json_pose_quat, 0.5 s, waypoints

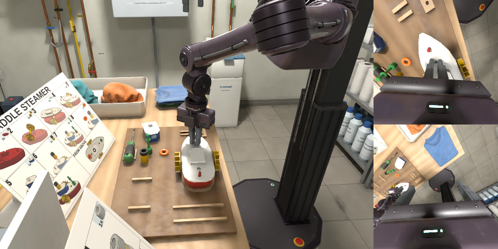R 396 -151 437, 0 0 -100, -53 -85 0, 110. L 420 213 84, 0 0 -100, -84 54 0, 10. Base. Camera 498 950 615, -6 -84 -53, -100 7 0
{"right": {"position": [0.396, -0.151, 0.437], "rotation": [0.000, 0.961, -0.275, -0.001], "gripper": 0.110}, "left": {"position": [0.420, 0.213, 0.084], "rotation": [0.002, -0.481, 0.877, -0.001], "gripper": 0.010}, "base": [0.000, 0.000, 0.000]}

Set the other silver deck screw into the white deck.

{"left": {"position": [0.417, 0.211, 0.083], "rotation": [-0.002, 0.016, 1.000, 0.001], "gripper": 0.000}}
